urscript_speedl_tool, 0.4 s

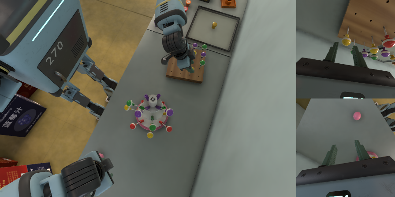R -155 601 -58, -1 100 0, -55 0 84, 50. L 208 689 396, 54 84 -4, 6 0 100, 40. Base. Camera 1609, -1 95 32, 100 1 0

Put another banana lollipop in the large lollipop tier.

speedl(in_tool([0.000, 0.000, 0.000, 0.00, 0.00, 0.00]), a=5) # right
rq_move(138) # right
speedl(in_tool([0.016, -0.001, 0.075, -0.01, -0.01, 0.00]), a=5) # left
rq_move(161) # left
set_base([0.000, 0.000, 0.000])
